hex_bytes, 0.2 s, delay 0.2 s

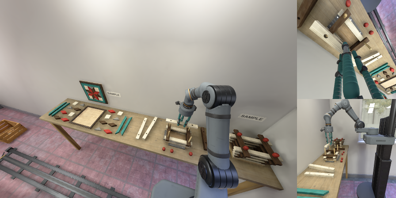R 270 669 497, 0 100 0, -27 0 -96, 40. Base. Camera 868, 0 64 77, 100 0 0

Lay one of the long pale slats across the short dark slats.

7FA74D882800800800C17800800800
